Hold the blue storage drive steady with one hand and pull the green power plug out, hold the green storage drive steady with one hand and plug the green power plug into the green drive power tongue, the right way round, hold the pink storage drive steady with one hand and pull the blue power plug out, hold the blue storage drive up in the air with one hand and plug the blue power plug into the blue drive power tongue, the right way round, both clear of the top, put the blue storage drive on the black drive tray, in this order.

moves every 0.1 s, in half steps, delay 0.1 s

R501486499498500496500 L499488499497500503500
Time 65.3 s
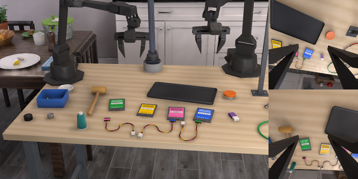C526 R495643620499600501600501502066 L577635600501600501600499501066

L496492490494502503500
L491500475492502503500
L480516451489506503500
L471536426485510505500
L465552406482514505500
L465566395478516506460
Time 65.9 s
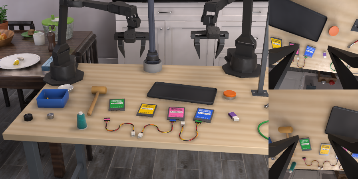C526 R495643620499600501600501502066 L574641592500600496600500496066

L466572391475518506460
L470576392473518505460
L476580397473520505460
L482590406473520505460
L489596415473522505462
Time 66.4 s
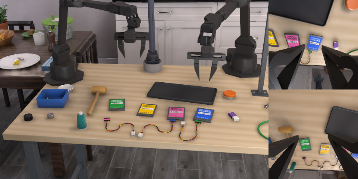C526 R495643620499600501600501502066 L568659573496598482598501482029

L497602425473522505500
L501590441475520503500
L503568456480516503500
L504542473486510503500
hold
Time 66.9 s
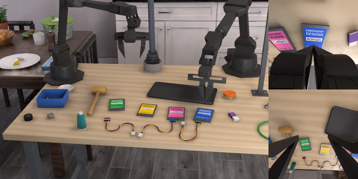C526 R495643620499600501600501502066 L568677562491595469595499470000

L501502490
hold
L500494494497502500500
L497498489
L491504478494500503500
L487512471
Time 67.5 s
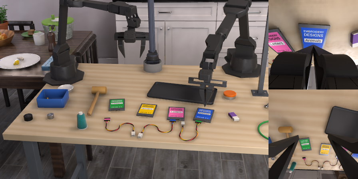C526 R495643620499600501600501502066 L568679562491595469595499469000

L486516468
L490518482497500503500
L492516500500502500500
L484504520
L470490538
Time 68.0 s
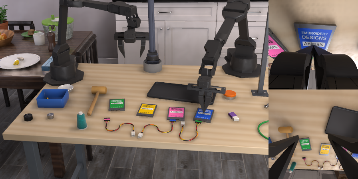C526 R495643620499600501600501502066 L567685559490595469595499469000

L462486552499504501500
L458486559499506501500
L463486548
hold
hold
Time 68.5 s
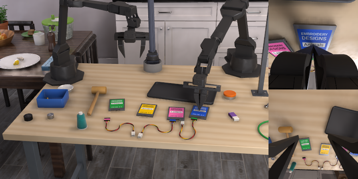C526 R495643620499600501600501502066 L563685567490595469595499468000

hold
hold
R517492491494496494500 L490482504
R536498479490492493500 L490478499496502502500
R568510463481484491500 L490464493494502503500
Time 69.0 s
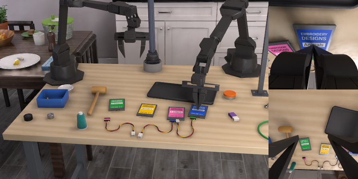C526 R496644619499600499600501503066 L563685567490594469595499468000

R595518449474478487500 L490446490492500506500
R613526442468472484500 L490430488493500507500
R620528437464468483500 L487418482497500506540
R623530435461468483500 L473432455508496500540
R621528433460466481460 L463460426522492494540
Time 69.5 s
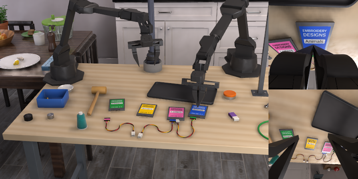C526 R516652608508598481598496522066 L561678566491595470595499468008

R617528438460468481460 L460490415530490492538
R613526439461466480460 L467502424528492494500
R609526443461466480460 L477492448517494497500
R605526445461466480460
R602524448461466480467 L490482488
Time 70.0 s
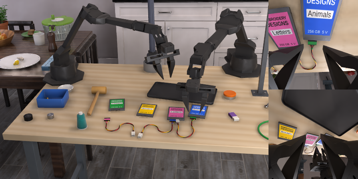C526 R536662597524589462589495545024 L556680553498599487596498473046

R598524452460466481500
R592522455460466481500
R587520458460466481500
R581518458463468481500
R573514461466470481500
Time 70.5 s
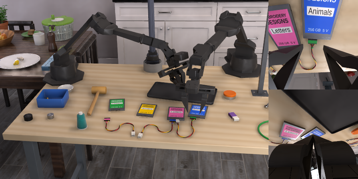C526 R553672588542575449576501564000 L556680553498599487596498473046

R557506469471476484500
R540496475477482486500
R526486481
hold
hold
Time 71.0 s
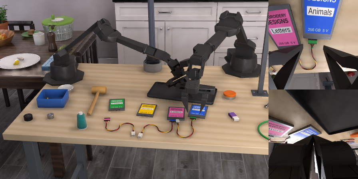C526 R560677584552566446569506572000 L556680553498599487596498473046

R510472493496498493500
hold
hold
R505478480497494492500 L494482478
R505482469497488492500 L499480460496498504500
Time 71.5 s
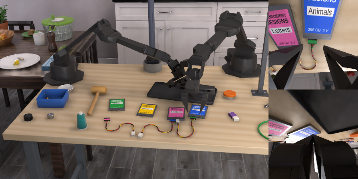C526 R560676584553565446568505573000 L555680553498599487596499473046

R503484467 L520466456494494506500
L543452458493490507500
L542452468
R508472497498498493500
hold
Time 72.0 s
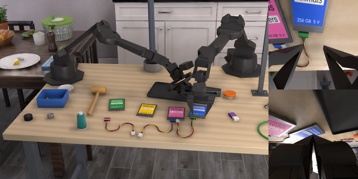C526 R559678580556565448565505576000 L561680547498599488597499477046

hold
R515482495 L489450495
R521494492497500494500 L489452495
R525506488
R524512489
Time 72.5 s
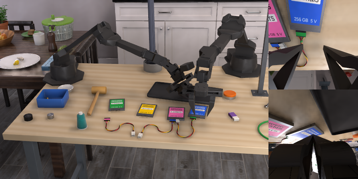C526 R561680580557564448565504576000 L561679547498599487597499477046

R523502505498498496500
R522488526498496496500
R520488557500494497500
R520490580 L489452497490500504500
R516490584501494499500 L478452515
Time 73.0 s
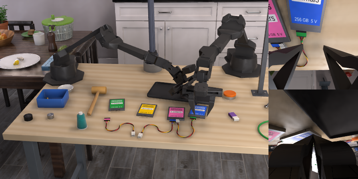C526 R564683584558564449564503577000 L561679547498599487597499477046

R512480572 L466452533
R511480555 L454450545490502504500
R511480541 L453452546
L464452532
hold
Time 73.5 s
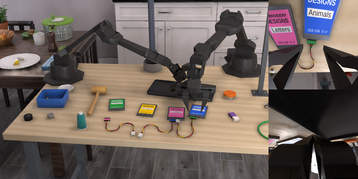C526 R564683591558564450563503577000 L555679556498599487597499476046

hold
hold
R512482525 L501470487494498503500
R513478527 L504482484497498503500
R513452515497498494500 L505486483497500503500
R513424501496500490500 L505490480497502503500
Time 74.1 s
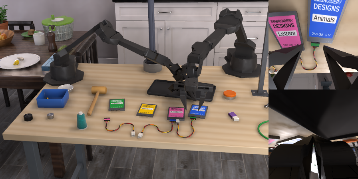C526 R564683591558564450564503577000 L555679556498599487597499476046

R511408488 L501492482497504503500
R508402474494502489500 L497488483497504503500
R502420452494506494500 L494490483497504503500
R493448432496512499500 L493494485496504504500
R488468428496512502500 L494504483
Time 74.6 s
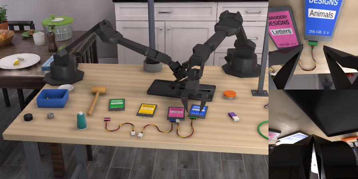C526 R564677587556564448565505576000 L555681554498599488596498474046

R488494437497512503500 L494510483496502504483
R492504459 L494512483
R498512482499504501500 L493508485494500503460
R492546500502502507500 L493498485494500503467
R483576509506502511500
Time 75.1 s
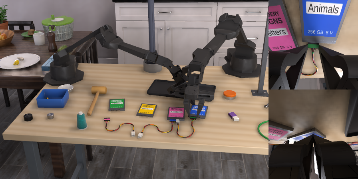C526 R561682579551566445568508573000 L555685553498599487596499473023

R476592513509502514500
R474600516510502518500
R471602516
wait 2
L497490489496498504510
L497490489497498503506
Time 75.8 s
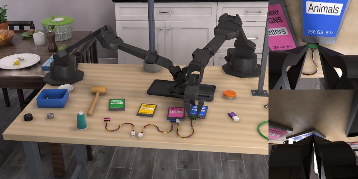C526 R561682579551565444568508572000 L555685552498599487596499472023

hold
L496482490497498503471
hold
hold
hold
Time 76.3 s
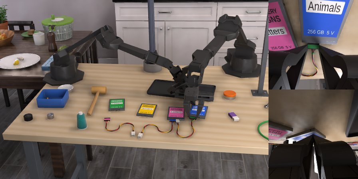C526 R561682579551565444568508572000 L555686552498599488596499473023

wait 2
R477600530512500519500 L500472486494498503500
R481600543 L504464479493496504500
R486608556513498521500 L517460464489492506500
R483616561515498522500 L528458450486486506500
R477618550 L534462447486480506500
R477606542 L531466455489480503500
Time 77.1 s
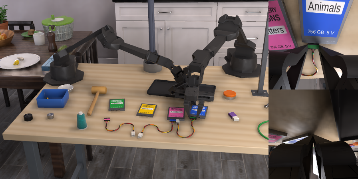C526 R562684583551566446567509574000 L556686550498599486597499476023

L515460470490492504500
L498448482489506506500
L495446485489516506500
L498446482489518506500
L501458484492506506500
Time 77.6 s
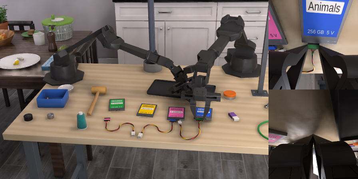C526 R562684583551566445567509574000 L560685546498599484597498477023

L502468486493490504500
L501474487494486503500
L498476490
L497472492494500503500
L494470492494504503500
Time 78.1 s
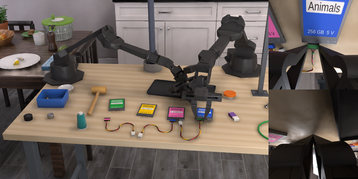C526 R562684583551566445567509574000 L561684545498599483598499480023

hold
L494470492493504504500
hold
hold
hold
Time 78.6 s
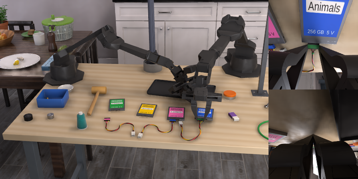C526 R562684583551566445567509574000 L561685545498599483598499478023

hold
R483596547512498519500 L496470493494500503500
R490580548509498517500 L496472493
R495542534506498508500 L497472494496500502500
R500498517503500503500 L496470496
R506458508500500497500 L493460499494498503500
R509422503498498493500 L487450502493496504500
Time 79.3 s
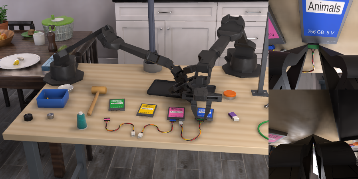C526 R562684583551567445567509573000 L561685545498599484598498478023

R504410507500494494500 L482450516493490504500
R499406516503488497500 L478452532493486504500
R491410524509484503500 L474452545494484503500
R482424533514480508500 L470456549494484503500
R482436530514482508500 L473460549497488503500
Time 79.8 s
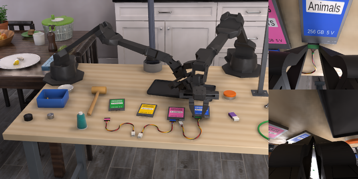C526 R560679588551573454559509580000 L559685553501599485599498488023

R487438526511486505500 L476462543499490504500
R493440516507492498500 L482460530
L488458519497498506500
hold
hold
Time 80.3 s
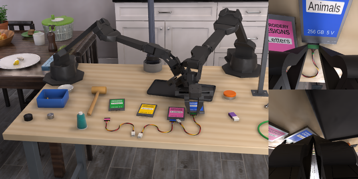C526 R558679592549579463553507584000 L557686560502599489600497492023

hold
hold
R505440491 L491456495493500507505
R505440489 L493458493494500506510
R504440487 L496468493499500504506
R505444486496502493500 L497480492503500503500
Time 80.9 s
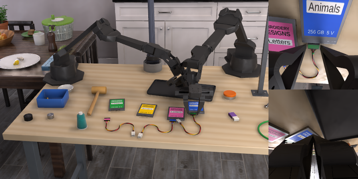C526 R558679592549579463553507584000 L557686561502599490600497492031

R508460483498500496500 L497482489510500501500
R511478477500498500500 L498488490517500500500
R509500470504496504500 L497486492517498500500
R503520467506496508500 L497482492511498503492
R489546476509498511500 L496482493
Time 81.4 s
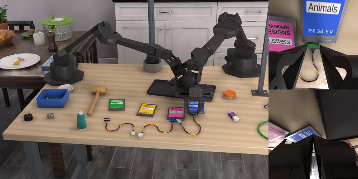C526 R558681589546582466551507586000 L557686560503600500600497492024

R481570491510500515500 L496482493500500503490
R477578503510500515500 L494482494499500504490
R472592506510500518500 L494482494497500503490
R470594508
hold
hold
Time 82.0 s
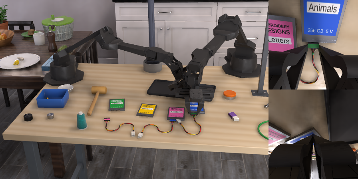C526 R558683588545583468550507586000 L557686560503600502600497492023

R474592519509500520500 L500474486494498503500
R474590530510498521500 L508466477492496503500
R474600542512498522500 L529456458489488503500
R474610550515496525500 L549448442485482505500
R473612552 L558444436485476505500
L561442433483472503500
L560446431483480503500
L559452429485490505500
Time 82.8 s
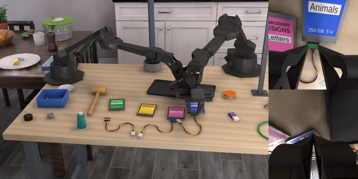C526 R558683588545583467550507586000 L557686560503600502600497498023

L559460429486502503500
L562464429486506503500
L567454429485492505500
R474612553 L573444426483476503500
L576440426483470503500
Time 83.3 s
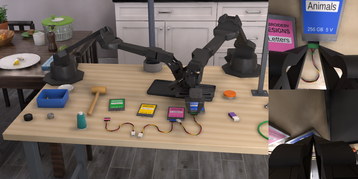C526 R558683588545583468550507586000 L558685558503600500600497493023

L566442436
L520448467489494506500
L481454488489508506500
L474456492
hold
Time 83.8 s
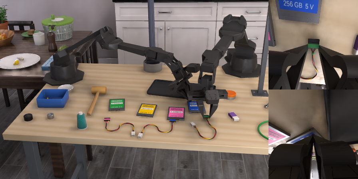C526 R558683588545583468550507586000 L567684551504600498600496501023

hold
L493460487
L493460487
R474610550
R474606547 L494462489
R476596540512498522500 L494460489493500504500
R481568523509498517500 L494444489
R486532509504500510500 L494424489490500504500
R496486502501500501500 L494404492
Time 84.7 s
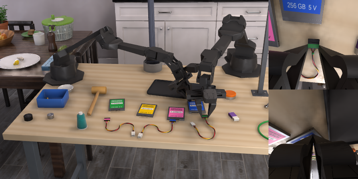C526 R558683588544584468550507586000 L566683551504600498600496501023

R500442494498500496500 L493382493489502506500
R480418495500500500500 L493356496485506507500
R455400496502498507500 L492344503482508508500
R419388498506498517500 L490338513480512506500
R390390500509496525500 L485336524478516506500
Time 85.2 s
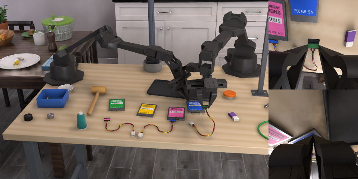C526 R553680589539587470548508587000 L566669552503600496600497499023

R368408502514496532500 L478342540475524506500
R359424506517496538540 L470352557473528508500
R354436508517496541540 L461372579476536508500
R353446509517496541540 L454388595478540509500
R352456511517494541540 L448406607480544509500
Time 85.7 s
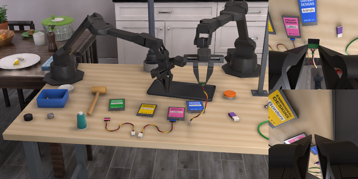C526 R527672590514598483543510590015 L562647562500599484598497481023

R352464511517494541500 L445422613483546509500
R352476511515494542500 L441440618486546509500
R353484512515494542500 L438454620489546509500
R359496512514494541500 L435464621490544510500
R366502511514496538500 L434468622492544512500
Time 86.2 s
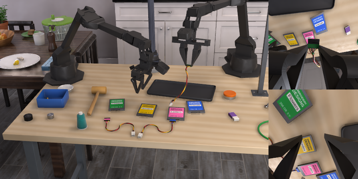C526 R497673593482598497535510593050 L550640585491597480587498452023

R391502507511496529500 L437468619493542510500
R421496505508498521500 L443470612493540510500
R455486501 L456470590492532509500
L469470564495524509500
L483470536
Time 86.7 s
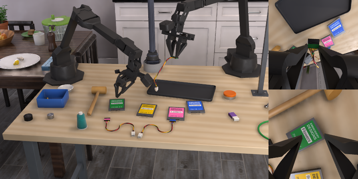C526 R479678595463593505531508595050 L539640607483597481571499430023

L493470516496506507500
hold
L500470503
hold
hold
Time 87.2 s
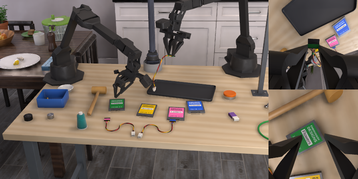C526 R478678595462592505531508595050 L537640609482597482568499427023

hold
hold
hold
hold
hold
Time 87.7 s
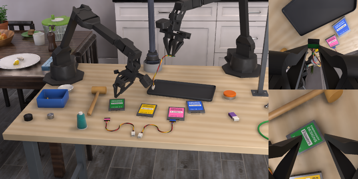C526 R478678595462592505531508595050 L537640609482597482568499427023

hold
hold
hold
hold
hold
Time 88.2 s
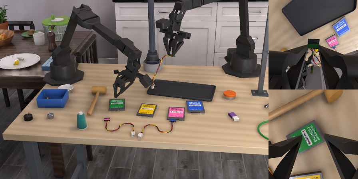C526 R478678595462592505531508595050 L537640609482597482568499427023

R500480497494498494500 L496470513496506507500
R497492497 L492472526495512509500
R493516499496498496500 L484472551496524507500
R492534500497500497500 L475472576496534507500
R496534502499506499500 L468472591497542506500
